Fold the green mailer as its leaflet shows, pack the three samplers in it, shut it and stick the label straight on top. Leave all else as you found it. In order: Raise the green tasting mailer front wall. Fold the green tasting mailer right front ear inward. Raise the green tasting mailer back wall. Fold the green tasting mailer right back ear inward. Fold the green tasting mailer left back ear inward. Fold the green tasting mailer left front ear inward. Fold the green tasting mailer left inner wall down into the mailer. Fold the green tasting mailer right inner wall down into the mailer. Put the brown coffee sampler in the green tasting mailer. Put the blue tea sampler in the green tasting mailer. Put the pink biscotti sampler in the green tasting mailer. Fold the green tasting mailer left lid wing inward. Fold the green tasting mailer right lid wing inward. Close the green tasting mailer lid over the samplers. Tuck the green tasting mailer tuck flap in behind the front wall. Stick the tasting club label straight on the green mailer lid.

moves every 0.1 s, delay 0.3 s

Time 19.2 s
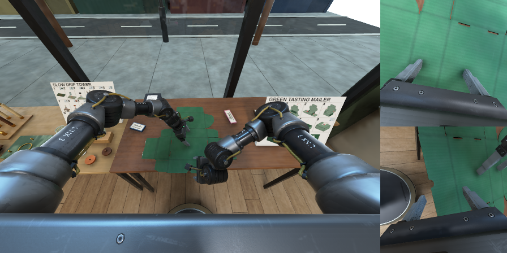C552 R510669312469585542500456590090e578586325 L502673362542591500499500400100e432576329 E500552

R501516514499501500500 L501507500
R502509516
R501496513498500500492
R500484511496500500500
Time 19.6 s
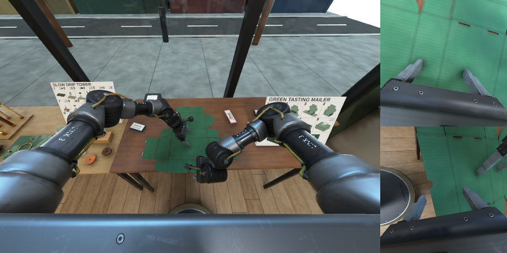C552 R510671314470586542501456590090e579586325 L502673362543590500499500400100e432576329 E500552

R500478511495500500481
R500473517497501500500
R499473523499501500488
R499479526500501501500 L500508497
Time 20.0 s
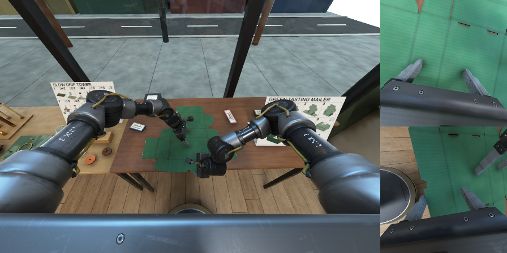C552 R510669318470588538500461592077e582584325 L502673362542591500499500400099e432576329 E500552

R499486526500501501486
R500492527 L500508496
R501498527501500500489
R501504527
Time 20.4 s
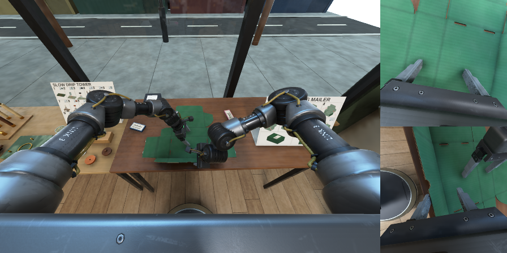C552 R510660324470589535501464593063e583573328 L502673362543590500499500400099e432576329 E500552

R501509526
R501514524
R501517522
R501520519
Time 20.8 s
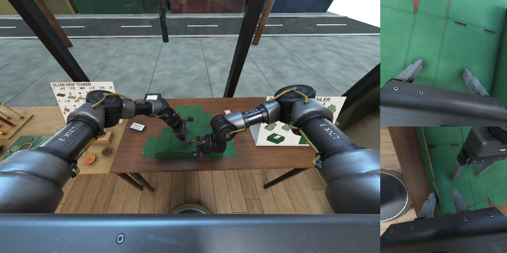C552 R510659334469589535501464593041e587571328 L502673362543590500499500400099e431576329 E500552

R501521515e499510498
R501517509
hold
R502514507501501499500 L500508499
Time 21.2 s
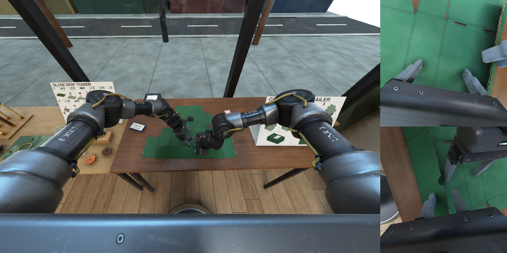C552 R510664342469588535501464593040e588574327 L502673362543590500499500400099e431576329 E500552

hold
R501512505
hold
hold
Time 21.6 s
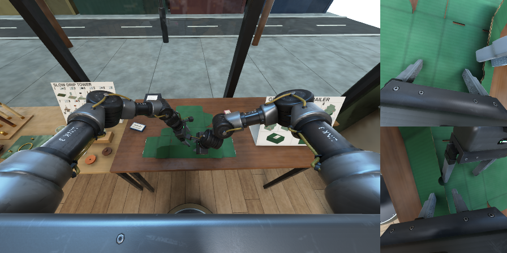C552 R510665343469588535501464593040e588574327 L502673362543590500499500400098e432577329 E500552

hold
hold
hold
hold
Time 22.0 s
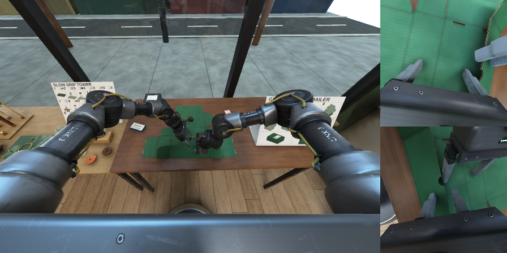C552 R510666343469588535501464593040e588575327 L502673362543590500499500400098e431577329 E500552

hold
hold
hold
hold
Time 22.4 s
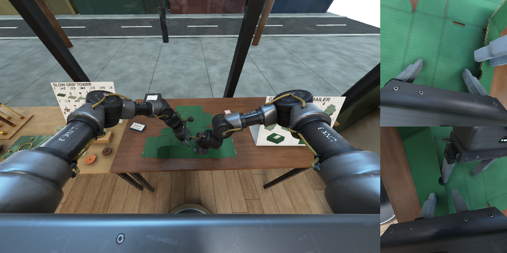C552 R510666343469588535501463593040e588575327 L502673362543590500499500400098e431577329 E500552

hold
hold
hold
hold
